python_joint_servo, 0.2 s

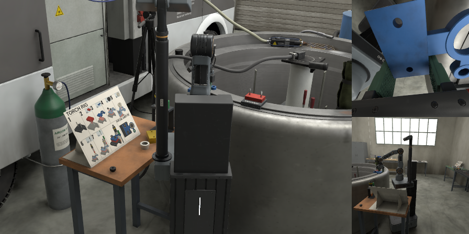R joints 8 -9 129 0 60 -68, 355 -39 1128, -1 0 -100, 87 -49 -1, 56. Torso joints 574. Base. Camera -1694 105 1949, 90 0 -43, 1 -100 1
arm.servo_j([0.131, -0.151, 2.246, 0.001, 1.052, -1.191])
arm.gripper.move(0.056)
torso.move(0.574)
base.move(0.000, 0.000, 0.000)

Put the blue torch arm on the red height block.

arm.servo_j([0.287, -0.098, 2.137, -0.003, 1.101, -1.345])
arm.gripper.move(0.046)
